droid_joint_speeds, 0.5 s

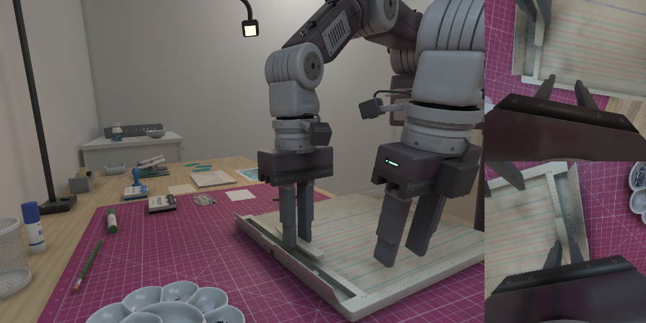R joints -22 74 52 0 54 -74, 533 6 40, 0 0 -100, 99 11 0, 18. L joints -1 51 103 28 27 -111, 446 127 55, 1 -21 -98, -100 -6 0, 48. Torso joints 645. Camera 746 385 245, -31 -93 -18, -94 32 -5

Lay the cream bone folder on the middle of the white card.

[-0.01, -0.03, -0.02, -0.01, 0.07, 0.01, 0.92, 0.00, 0.00, 0.00, 0.00, 0.00, 0.00, 0.57, 0.000]
